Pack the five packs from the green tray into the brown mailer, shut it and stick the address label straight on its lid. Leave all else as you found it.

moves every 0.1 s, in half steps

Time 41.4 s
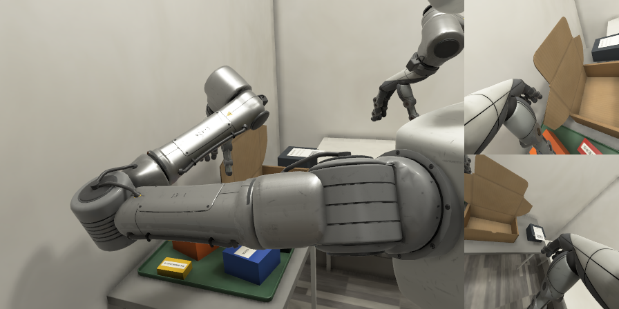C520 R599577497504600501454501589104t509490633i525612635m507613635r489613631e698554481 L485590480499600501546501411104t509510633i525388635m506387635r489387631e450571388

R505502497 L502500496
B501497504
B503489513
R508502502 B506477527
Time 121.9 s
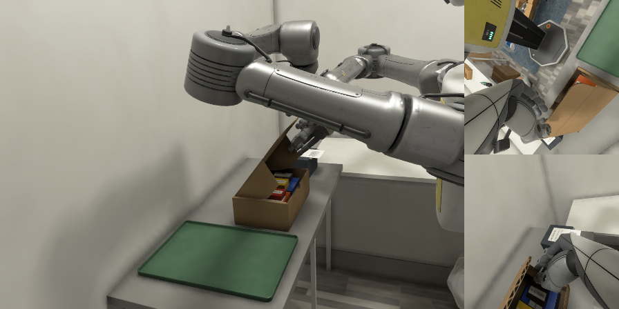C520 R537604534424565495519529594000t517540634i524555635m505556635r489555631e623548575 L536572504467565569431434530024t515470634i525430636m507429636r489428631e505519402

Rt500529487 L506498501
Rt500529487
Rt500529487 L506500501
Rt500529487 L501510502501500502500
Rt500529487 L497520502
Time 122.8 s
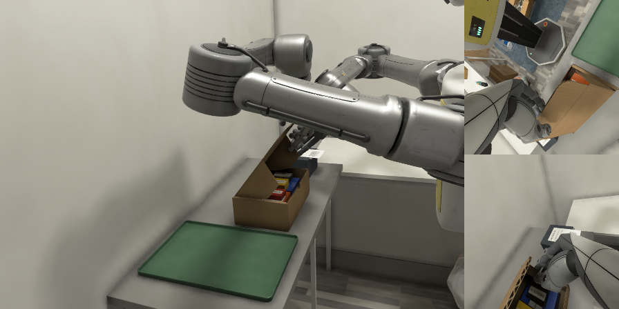C520 R537604534424565495519529594000t517540634i524555635m506556635r489555631e623548575 L532579506467564569432433529024t515470634i525430636m507429636r489428631e503523403

Rt499529487 L495512503
Rt499529487
Rt499529487
Rt499529487
Rt499529487 Lt500499500i500502500m500503500r500501500
Rt499529487i499496498 Lt501496500i500506500m500506500r500505500
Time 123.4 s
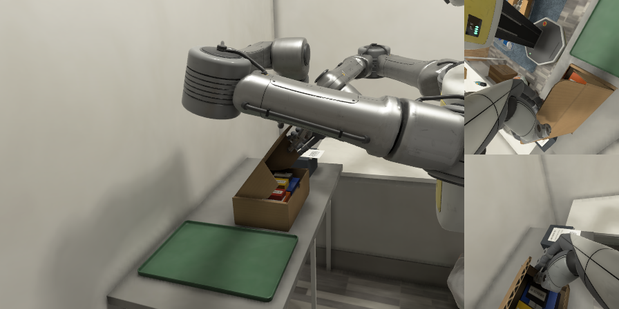C520 R537604534424565495519529594000t517540634i524555635m506556635r489555631e623548575 L531580506467564569432433529024t515470634i525430636m507430636r489429631e502524402

Rt499529487
Rt499529486 Lt501496500i500506499m500506499r500505500
Rt499529487 Lt501496501i500506500m500506500r500505500
Rt499529487 Lt501497500i500505500m500506500r500505500
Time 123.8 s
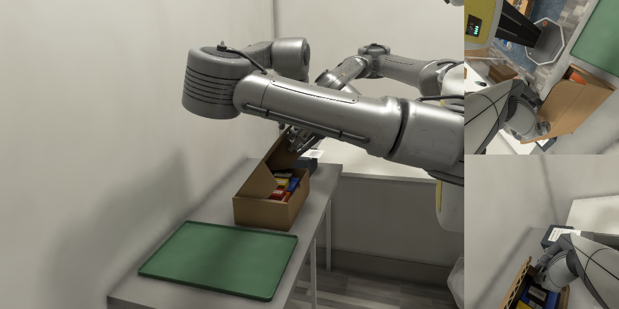C520 R537604534424565495519529594000t517541634i524556634m506556635r489555631e623548575 L531580506467564569432433529011t516465634i525437635m507438635r489435631e502524402

Rt499529487 Lt501496500i500505500m500505500r500505500
Rt499529487 Lt501495500i500506500m500506500r500505500
Rt499529487 Lr500505500
Rt499529487 Lt501495500i499500499m500500499r500505500
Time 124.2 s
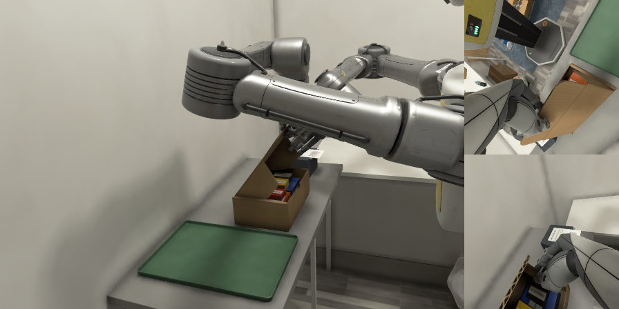C520 R537604534424565495519529594000t517541634i524556634m506556635r489555631e623548575 L531580506467564569432433529002t517460635i526442636m507443636r489440631e502524402

Rt498529487 Lt501495498i499504498m500503498r500505500
Rt498529487 Lt502484494i498510496m499506497r500506500
Rt498529487 Lt503476489i497517494m499510496
Rt498529487m500489494 Lt503473488i496517493r500505498
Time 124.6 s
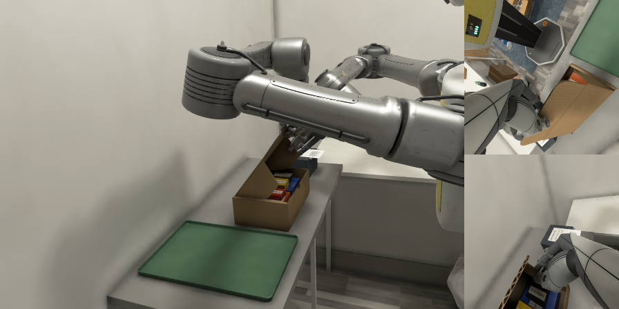C520 R537604534424565495519529594000t517541634i524556634m506556635r489555631e623548575 L531580506467564569432433529000t517459634i526444636m506445635r488446632e502524402

Rt498529487 Lt503472488m499509496r500506497
Rt498523491i500497499m500492496 Lt503472488
Rt499508498i500499500m499497499r500499500 Lt503472488r501505498
Rt500499500i500501500m499500500r500501500 Lt503472488m500508496
Rm500501500 Lt503472488
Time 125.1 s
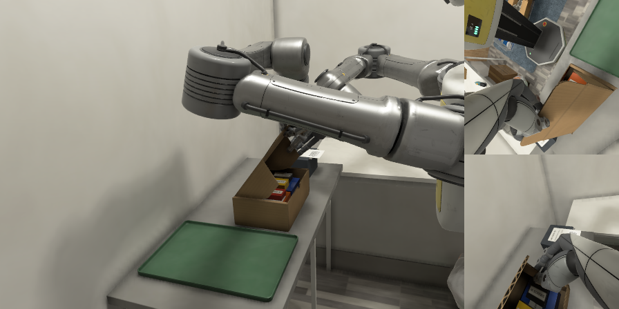C520 R537604534424565495519529594001t517539634i525556635m506556635r489555631e623548575 L531580506467564569432433529000t517459634i525445636m506445636r489447632e502524403

Rt500500499i500501500r500501500 Lt503472488
Rt500500499i500501500m500502500r500502500 Lt502472487
Rt500498500i500504500m499503500r500504500 Lt502472487
Rt499494500i500509500m499510500r500510500 Lt502472487i497515493
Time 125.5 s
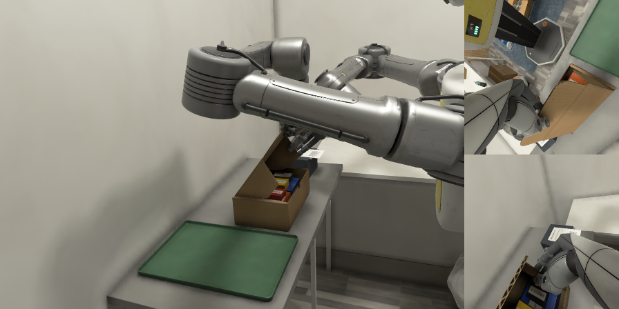C520 R537604534424565495519530593004t517538634i525558635m506558635r489557631e623548575 L531580506467564569432433529000t517459634i525445636m506445635r489447632e502524402

Rt499491500i500512500m500514499r500515499 Lt502472487
Rt498490500i500513501m501517500r500520500 Lt502472488
Rt498489500i500512501m501513500r500515499 Lt502472488
R502500492t498489500i500512501m501510501r500511500 Lt502472488i495514494m499507496
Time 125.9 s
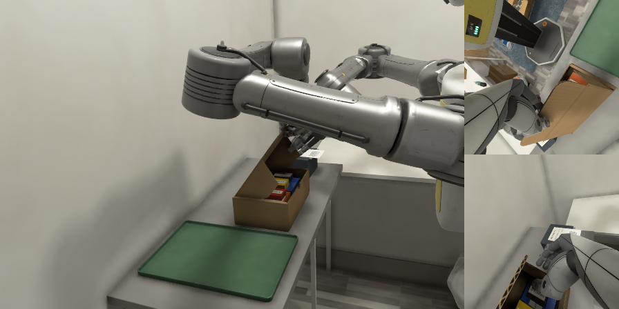C520 R537604534424565495519530593032t515527634i525573635m506577635r489578631e623548575 L531580506467564569432433529000t517459634i526445635m506446635r489447632e502524402

Rt498489500i500511500m500508500r500507500 Lt502472488
Rt498489500i500511500m500509501r500508501 Lt502472487r500505497
Rt498489500i500511500m500510500r500510501 Lt502472487m500507496
Rt498489500i500511500m500511500r500511500 Lt502472487
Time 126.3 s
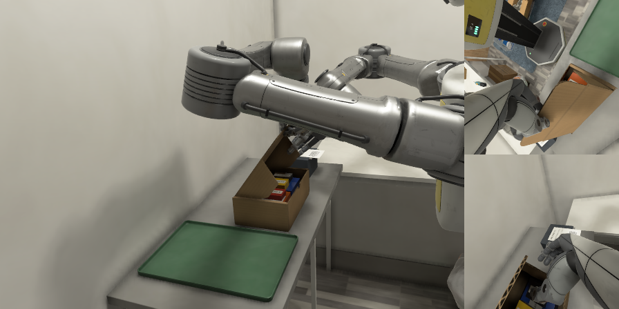C520 R537604534424565495519530593058t512513634i525587636m506588635r488588632e624548576 L531580506467564569432433529000t517459634i524445636m506445635r489447631e502524402

Rt498489500i500511500m500511500r500511500 Lt502472487
Rt499493500 Lt502472488
Lt502472488
Lt502472488
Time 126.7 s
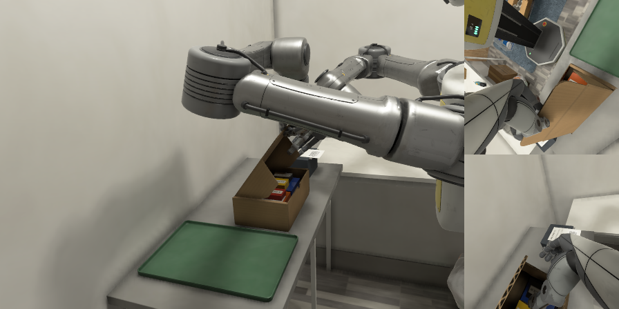C520 R537604534424565495519530593079t511503634i525598636m506598635r488599632e624548576 L531580506467564569432433529000t517459634i524445636m506445635r489447631e502524403

Lt502472488
Lt502472488m500507497
Lt501472488
R504498491t500501500 Lt501472488
R506496491 Lt501472488
R516488492 Lt501472488i498513494
R527478497497496499500 Lt501472488
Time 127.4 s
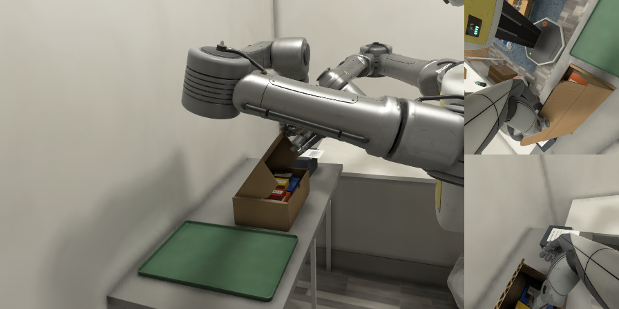C520 R538603534424565495519530593079t511503634i525598636m506598635r488599632e625547576 L531580506467564569432433529000t517459634i524445635m507445636r489447631e502524403

R523468521492484495500 Lt501472487
R510462546485468491500 Lt501472487
R491464565480456487500 Lt501472487
R474470571476448489500 Lt501472487
